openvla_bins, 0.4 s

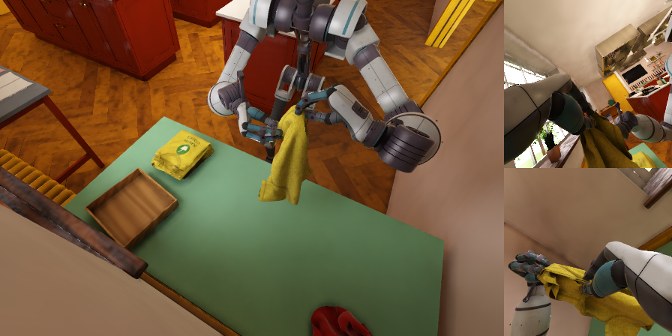R 80 -116 752, 91 35 -23, -41 74 -54, 0, tips 22 48 155, 30 68 156, 6 62 155. L 142 -156 637, -70 -6 72, 45 74 50, 0, tips 23 -43 154, 30 -65 155, 5 -63 155. Base. Camera 974, 2 -58 -82

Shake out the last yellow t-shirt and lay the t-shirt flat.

125 126 127 128 125 130 0 129 137 123 128 122 125 128 125 126 128 128 128 128 128 128 0 128 128 128 128 128 128 128 128 128 128 128 128
